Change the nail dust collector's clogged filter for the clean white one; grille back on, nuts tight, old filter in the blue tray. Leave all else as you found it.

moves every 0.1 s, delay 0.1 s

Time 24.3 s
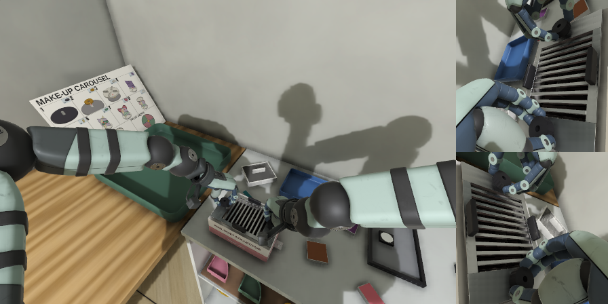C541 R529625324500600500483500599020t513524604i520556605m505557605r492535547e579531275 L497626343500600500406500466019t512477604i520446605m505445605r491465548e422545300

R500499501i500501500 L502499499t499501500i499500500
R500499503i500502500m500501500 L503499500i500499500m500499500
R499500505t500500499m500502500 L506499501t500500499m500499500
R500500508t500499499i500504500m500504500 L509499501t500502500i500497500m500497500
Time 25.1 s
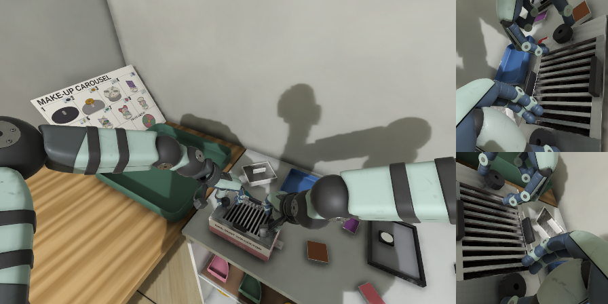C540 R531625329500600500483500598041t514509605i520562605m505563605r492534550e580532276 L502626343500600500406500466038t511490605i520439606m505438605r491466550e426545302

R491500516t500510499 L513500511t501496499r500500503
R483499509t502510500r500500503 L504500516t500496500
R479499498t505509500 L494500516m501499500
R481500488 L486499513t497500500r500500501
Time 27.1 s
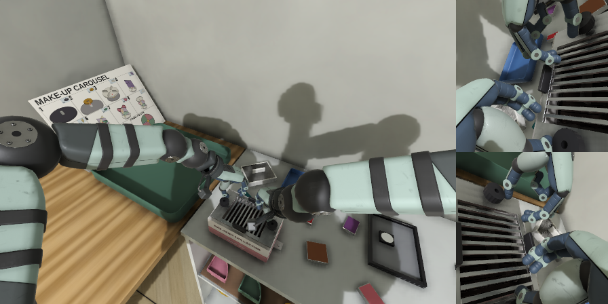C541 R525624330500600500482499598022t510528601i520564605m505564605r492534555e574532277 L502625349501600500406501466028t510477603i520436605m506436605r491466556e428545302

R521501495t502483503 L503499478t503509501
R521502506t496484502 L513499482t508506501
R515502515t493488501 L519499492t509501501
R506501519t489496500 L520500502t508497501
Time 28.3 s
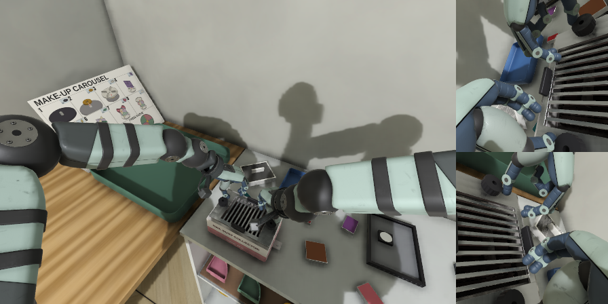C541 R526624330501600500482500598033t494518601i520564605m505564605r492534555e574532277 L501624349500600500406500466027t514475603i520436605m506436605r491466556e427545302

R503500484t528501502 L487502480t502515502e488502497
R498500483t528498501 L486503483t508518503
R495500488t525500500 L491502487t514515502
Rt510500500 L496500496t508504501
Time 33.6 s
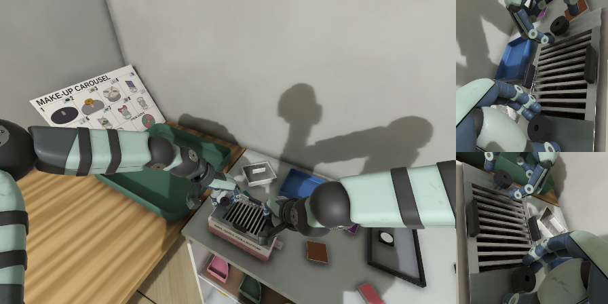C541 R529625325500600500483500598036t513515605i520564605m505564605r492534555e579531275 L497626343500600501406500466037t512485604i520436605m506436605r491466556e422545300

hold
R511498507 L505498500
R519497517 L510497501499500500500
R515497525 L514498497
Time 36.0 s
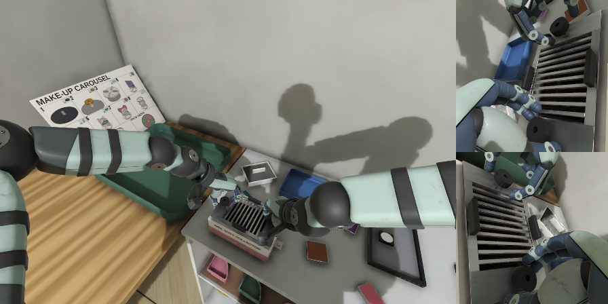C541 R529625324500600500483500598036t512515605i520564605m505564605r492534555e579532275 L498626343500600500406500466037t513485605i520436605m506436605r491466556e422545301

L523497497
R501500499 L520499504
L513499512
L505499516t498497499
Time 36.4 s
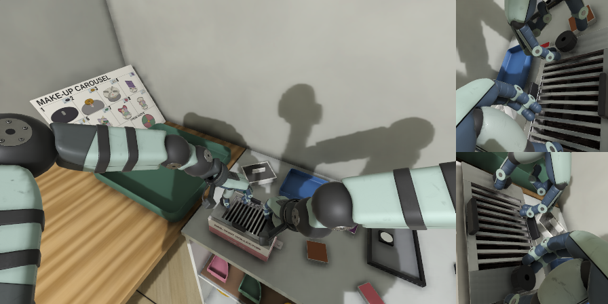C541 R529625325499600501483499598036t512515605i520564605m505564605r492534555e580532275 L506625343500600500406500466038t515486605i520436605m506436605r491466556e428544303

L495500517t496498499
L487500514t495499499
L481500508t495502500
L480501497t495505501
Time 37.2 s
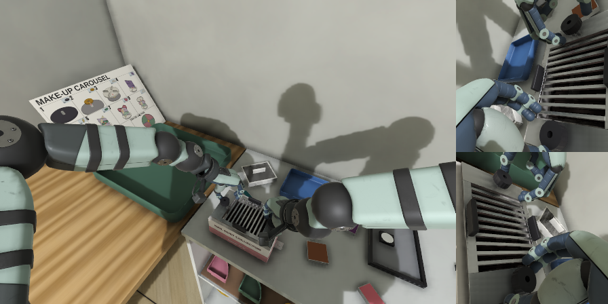C541 R529625324499600501483499598036t512515605i520564605m505564605r492534555e580532275 L500625346500600501406500466034t504483603i520436605m506436605r491466556e426544301

L494502493t507502500
L497501498t503497500
hold
Lt500496500
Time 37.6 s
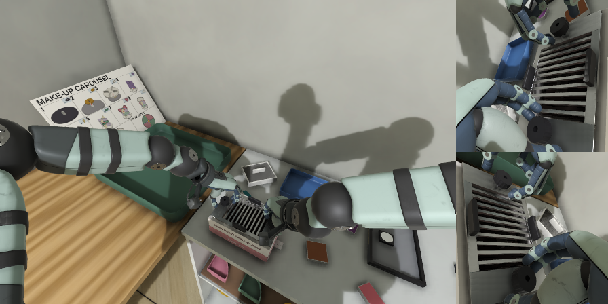C541 R529625325499600501483499598036t512515605i520564605m505564605r492534555e580532275 L497626343500600500406500466039t513488605i520436605m506436605r491466556e423544300

hold
L500499498
L500498499500512500500t500497500i500503500m500503500
L500497500500535500500t500496499i500501500m500502499
L500497500500552500500t500491498i500504500m500504499r500500498
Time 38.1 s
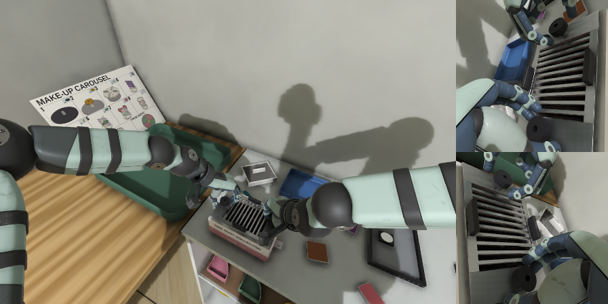C541 R529625325499600501483499598036t512515605i520564605m505564605r492534555e580532275 L497625343500600500404500472035t513485605i520437605m506437605r491466556e423544301

L500498500500559500500t500499500i500502500m500501500r501500500
L500499499500559500500t500497500m500502500r500500499
L501499498500559500500t500491498i500504499m499504499r500500498
L501499498499559500500t500502500i501500500m500500501r500500501
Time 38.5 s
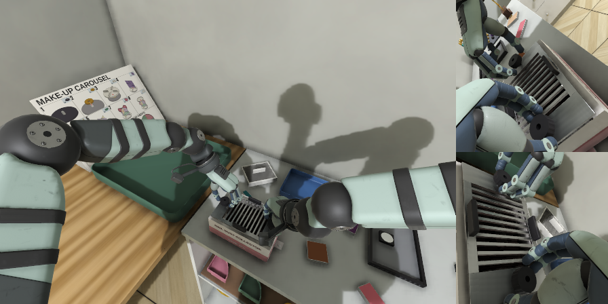C541 R530625325499600501483499598036t512515605i520564605m505564605r492534555e580532275 L497625344500600501412500548028t513480604i519440605m506440605r492466555e438546305

L501499498499560500500
L502499498500559500500t498503501i500501501m500501501
L501499498500559500500t499502501i500504501m500505500
L500499498500546500500
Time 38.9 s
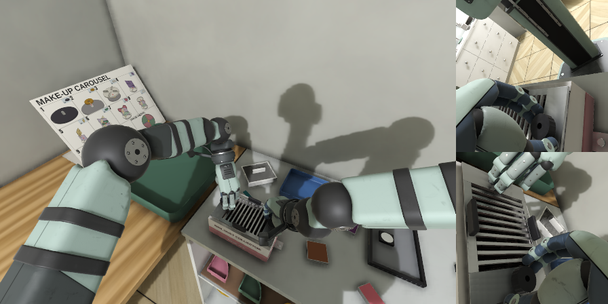C541 R529625324499600501483499598036t512515605i520564605m505564605r492534555e580532275 L497625344500600501479499598028t513481604i520440605m505440606r492466556e461553307

L499499498500524500500t500498500i500501500m500501500
L498499499500493500500t500493499i499503499m500501499r500500499
L497500499500464500500t501487497i499506498m500503498r500500497
L497500499500445500500t501483495i499508497m500506497
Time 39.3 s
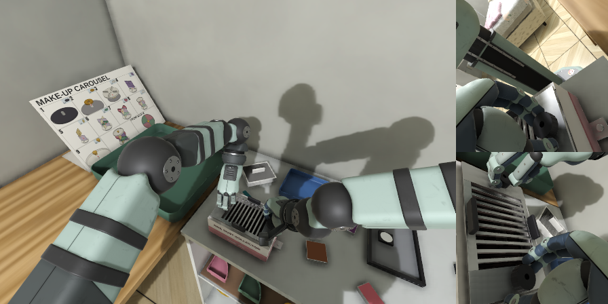C541 R529625325499600501483499598036t512515605i520564605m505564605r492534555e579532275 L497625344500600501515499599024t513480605i520442606m505444605r492466556e469556307

L498499498500439500500i499508498
L498499498500439500500t504485496i499509498m499507498r500500498
L498498497500439500500t506485496r500500498e439488495
L499498497500438500500r500500498
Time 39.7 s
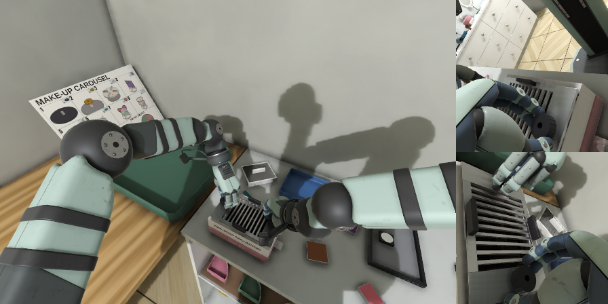C541 R529625324499600501483499598036t512515605i520564605m505564605r492534555e580532275 L497625344500600501439499579019t509477604i520445605m505446604r492466553e449549307

L499499496500439501500r500500498
L499499496500438500500
L499499495500438500500t507484496r500500498e466497487
L500499495500438500500e482495490
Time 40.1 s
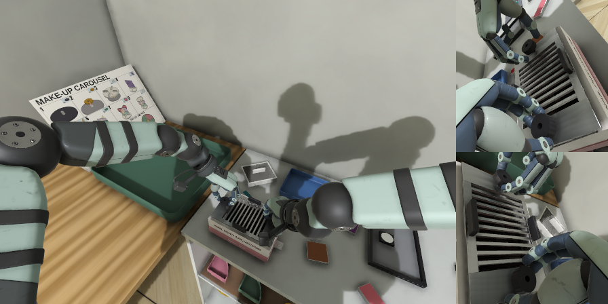C541 R529625324499600501483499598036t512515605i520564605m505564605r492534555e580532275 L497625344500600501400500503018t509477604i520445605m504447604r492466550e427545302

L501499495500438500500e502490495
L501498495500452500500t504492498i499504499m500503499
L502498495501475500500t500501500i500501500m500501500r500500501
L502498496500505500500i500501500m500500499
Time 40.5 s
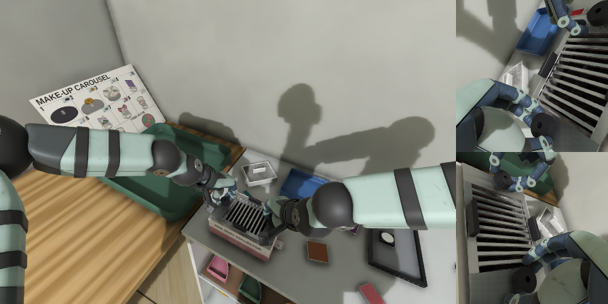C541 R530625324499600501483499598036t512515605i520564605m505564605r492534555e580532275 L497624344500600500430500429019t510476604i520444606m504446605r492466549e424542299

L502499496499532500500t500502500i500500499
L501500497499549500500m500500499
L500500499500556499500t500501500i500499500
L500499499500556499500t500504500i500496501m500498500
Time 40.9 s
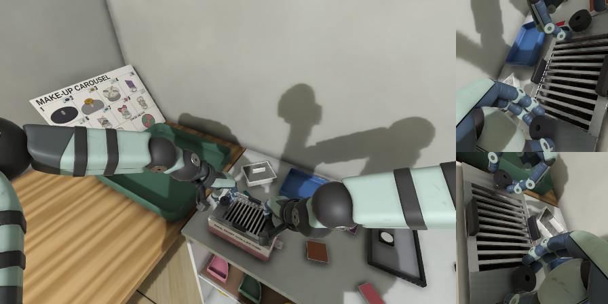C541 R530625324499600501483499598036t512515605i520564605m505564605r492534555e580532275 L497624343499600500410499456023t509479604i520444605m504443605r492466550e422544300

R501500499 L501499499500555500500
L501499499500555500500m500498500
L501500498500556500500t501501500m501498500r500500502
L500500498499556500500t502500500i500499499r500500504
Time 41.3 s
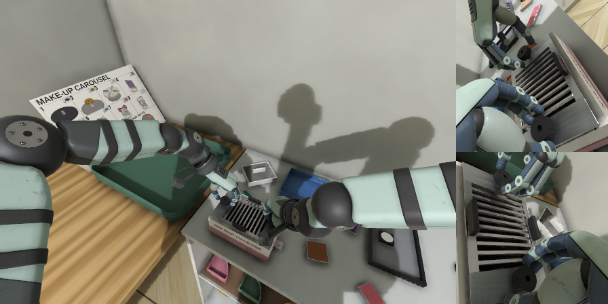C541 R530625325499600501483499598036t512515605i520564605m505564605r492534555e580532275 L497624344500600501403500523028t509482604i520440606m504442605r492466550e433546304

L500500498499554500500t503500500r500500504
R500498499500511499500t500503500i500497500m500497500e488500506 L500499498500554500500m501499501r500500503
R499497499499530499500t501505499i500498500m500497499 L500499498500554500500r500500502
R498496499499545499500t500502500i500498500m500497500 L500499499500553500500t501497500i500503500m500502500
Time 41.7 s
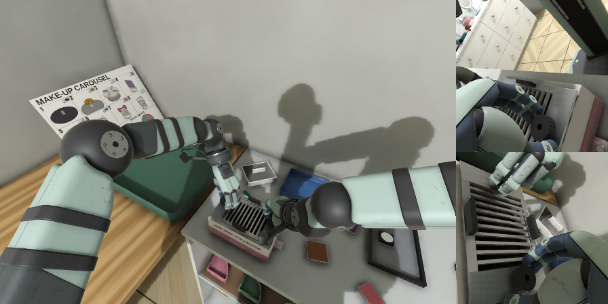C541 R530625324500600501488499599035t512515605i520563605m505563605r492534555e578532275 L497624344500600501457499590030t512482604i520439605m505440605r492466554e455550307

R498497499500551499500t500504500i500496500m500495500 L498500499499554500500t501496501i500504501m500505500
R498498499501543499500t500503500i500495500 L498499498500544500500m500505500
R499499499501524500500t500504500i500495500m500495500 L500499498500524500500t500496500i500505500m500505500
R500499499500501500500t500504500i500495500m501500500 L501499498500500500500t500498499i499502499m500501499
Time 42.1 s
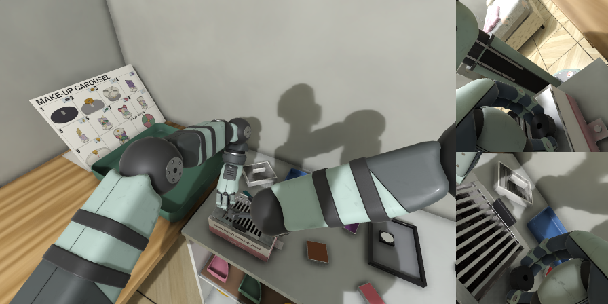C541 R530624324500600500549500587026t513520604i520559605m505559606r492534555e555529279 L497624344500600500529500596024t513479605i520442606m505443605r492466555e472556306

R501500498500480500500t500504500i500500499e524500499 L500500498500480500500t500493498i499504498m500503498r500500499
R500500498500465501500t500501500i500498500m500497499 L499499499500465500500t501489497i499505498m500504498r500500497
R500499498500456501500t500506498i499495499m500494498r500500499 L499498499500455500500t501488497i499506499m500505499
R501498499500452500500t501512496i499491498m499491497r500500497 L500498498500449500500t502489497
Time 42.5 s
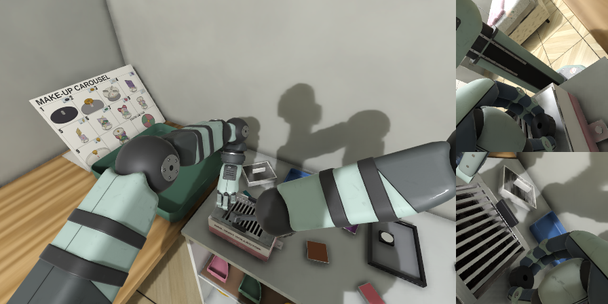C541 R529624324500600500531500595023t513523605i520558605m506559606r492534555e561529279 L497624344500600500509500600021t512478604i520444605m505445605r492466554e468555307

R500498499501451500500t501515495i499490497m500491497 L500498498500448500500r500500498
R500497499501451500500t501513496m500493497e562525487 L499498497500448500500m500504498r500500498
R500497499501450501500i499493498m500494498r500500498 L499498497500448500500t503488497r500500498
R500497499501449501500t500513496i499492498m500493498r500500498 L499498497500447500500t503486497i499505499m500504498r500500498
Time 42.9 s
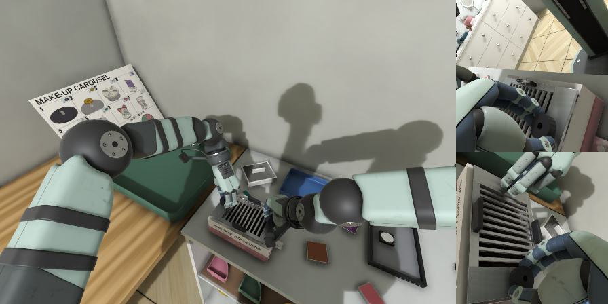C541 R530624324500600500464501593019t513524604i520556605m505556605r492534553e587535273 L497624344500600500440500580020t511478604i520445605m505446605r492466551e449549307

R500497499501448500500t500514496r500500498 L499498497500447500500t504484496i499506498m500505498r500500498
R499497499501448500500r500500498 L499498497501447500500t504482495m500506498e457495488
R499498499501448500500m500493497r500500498 L500499497501447500500t505483495i499507498r500499498
R500498499501448500500 L500499497500446500500
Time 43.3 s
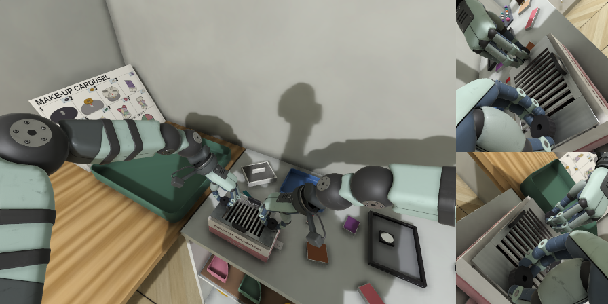C541 R530624324500600500411500546019t514524604i521556605m505556605r492534550e596542271 L497624343500600500401500516020t511478604i520445605m505446605r492466549e429545302

R500498499501448500500r499501498 L500498497500446500500m499507497
R500498499500450500500 L500498497500449500500e502491496
R500497499500453500500 L501498496500453500500t506484496r499499499
R500497498500459500500 L501498497500458500500
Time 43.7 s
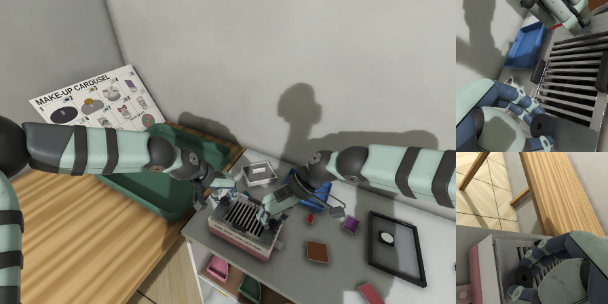C541 R530624325500600500403500475019t514524604i521556605m505556605r491535548e586542279 L497624343500600500418500443019t511477604i520444605m505445605r492465547e423541298

R500498497500466499500r500501499 L502497497501466500500
R501498498500476499500t500512496i498493498m500494498 L502498497501476501500
R501498499500488500500t499509497i498495498m500496498r500501499 L501498499500488501500t501487496m500506498r500499500
R500500499 Lt499490497i499507498m501504499
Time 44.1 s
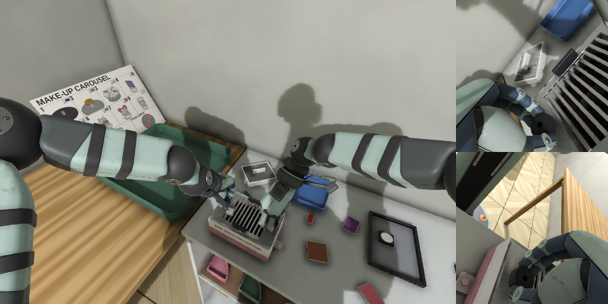C541 R530623325500600500427500432019t513524604i521556605m505556605r491536547e571541285 L497624343501600501455501411019t515477604i520444606m504446604r491464547e433536299

Ri499495499
Rt501510498
R500499498 Li499506498
hold
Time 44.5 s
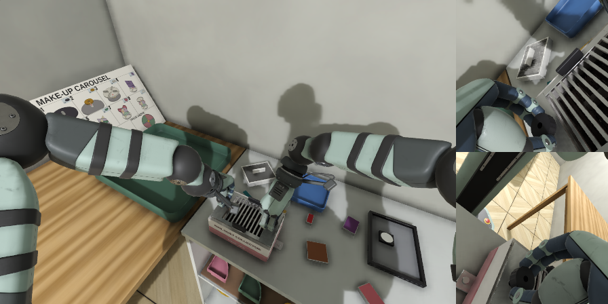C541 R530623325500600500429500430020t512523604i520556605m505556605r491536547e570542286 L497624343500600500458500409020t513477604i520444605m505445605r491463547e434536298

R500498499500496499500 L501499499500496500500
R500497499500492499500 L501499499500492500500
R500498499500492500500 L500498499500493500500
R500499498 L500499499500496500500
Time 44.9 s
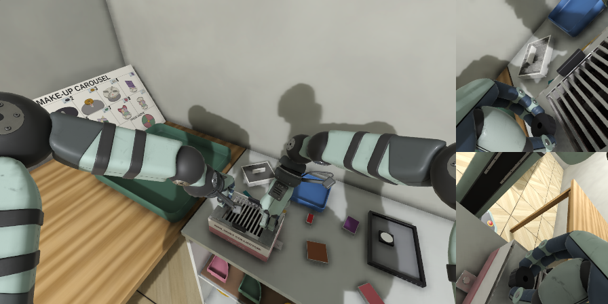C541 R530623325501600500433500426020t512523604i520556605m505556605r491536547e568541286 L497624343500600500462500407020t513477604i520444605m505445605r491463547e436535299

L500499499
hold
R500499499500501500500
R500496499500507500500 L499495498500502500500
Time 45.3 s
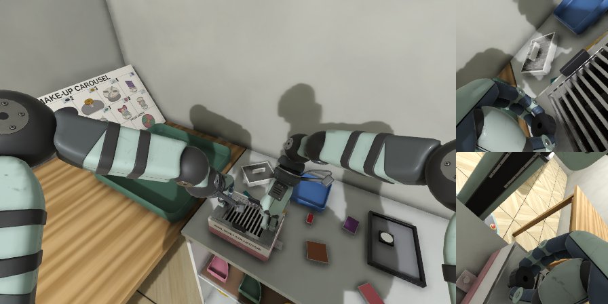C541 R530623325500600500435500424020t512523604i520556605m505556605r491536547e567541286 L497623343500600500466500406020t513477604i520444605m505445605r491463547e437535299

R500493499500515500500 L498491498500503500500
R502492496500526500500 L494490497500505500500
R503492492500535500500e543499482 L489493497500506500500
R506494487500544500500e554501474 L481496496500508500500
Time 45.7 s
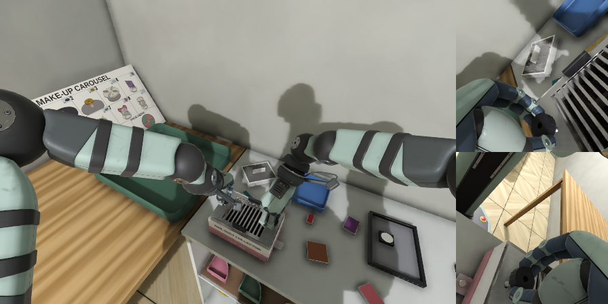C541 R530621324500600500421500439020t512523604i520556605m505556605r491536547e574540283 L496621343500600500462500408020t513477604i520444605m505445605r491463547e434534297

R508497482500551500500t502512497i499493498m500495499 L476498495500509500500e466508494
R509498479500555500500t502511497i499494498 L473501494500510500500
R509499478500556500500t502512497i499493498m500494499 L473505494500510500500
R509499478500557500500t502514496i499492498m500493498 L477510495500509500500
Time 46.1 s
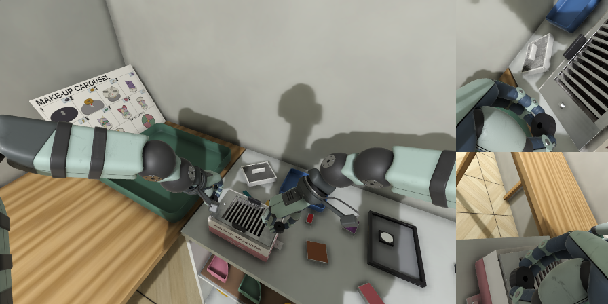C541 R532619319500600500400500493020t512523604i520556605m505557605r491536547e596540270 L488620342500600500452500412020t513477604i520444605m505445605r491463547e421536294

R509500479500557500500 L483516497500508500500
R508503481500554500500t502515495 L491523498500506500500
R506506483500551500500 L496528499500505500500
R504514488500547500500 L498527500500504500500
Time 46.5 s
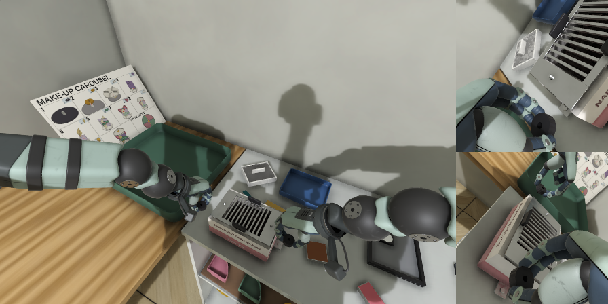C540 R536620311500600500426500567020t513523604i520555605m505556605r491536547e604537259 L480625340500600500441500419020t513477604i520444605m505445605r491463547e412541294

R502524494500543500500 L499523500500503500500
R500531497500541500500e424486545 L499519500500502499500
R499534498500540500500e411497546 L499517500500502499500t499489497i499505499m499505498
R498534498500538500500e410510540 L499514499500502500500
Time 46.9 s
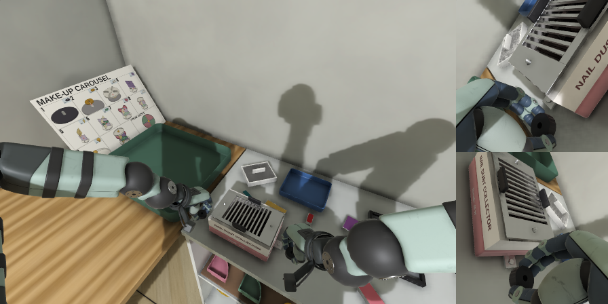C541 R538629307500600500489500599019t513524604i521556605m505556605r491536547e582528270 L479637341500600500437500422020t513477604i520444605m505445605r491463547e412547297

R498527499500530500500e432516527 L501510498
R499520498501520500500 L501507499
R502513498501511500500 L502505499
R502510498 L502504499
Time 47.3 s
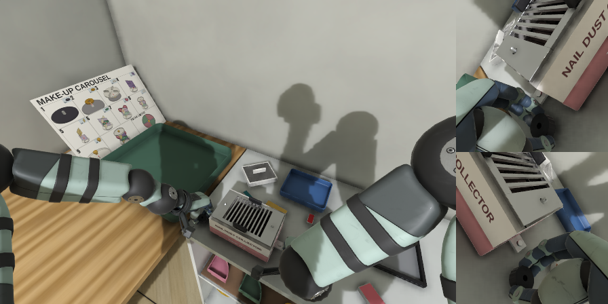C541 R538640307501600500531500595019t513524604i521556605m505556605r491536547e554532282 L480642340500600500436500423020t511477604i520444605m504445605r491463547e413551298

R501506499
Rt501511497i498493498m500495498 L500501499t501492498i500504499m500504498
Rt500504499i499497499m500498499 Lt501497499i500502499m500502499
Rt500499500i500501500m500501500 Lt500501500i500499500m500499500
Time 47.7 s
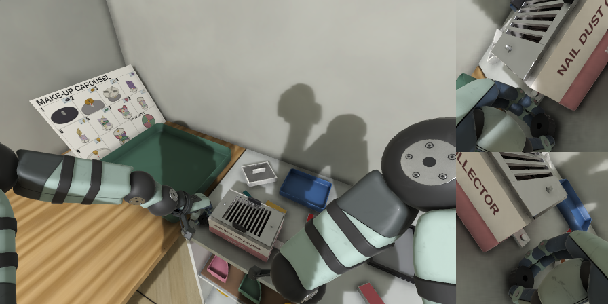C541 R538643307501600500535499594019t513524604i520556605m505556605r491536547e550535284 L479644341500600500436500423020t511477604i520444605m504445605r491463547e413551299

hold
Ri500501500m500501500 Li500499500m500499500
Rt500499500i500501500m500501500 Lt500501500i500499500m500499500
Rt500498500i500503500m500503500 Lt500502500i500497500m500497500
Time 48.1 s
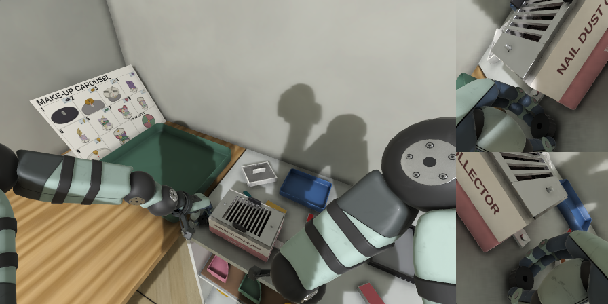C541 R538643307501600500535499594023t513522604i520557605m505558606r491536547e550535284 L479644341500600500436500423023t512479604i520442605m504444605r491463547e413552299

Rt500494500i500507500m500507500r500499502 Lt500506500i500494500m500493500r500501502
Rt500494500i500505500m500505500r500498505 Lt501505500i500495500r500502505
Rr501498506 Li500497500m501496500r501502505
R500498499t500498501r500499505 L501498499t501501500i499500500m501499500r501502506
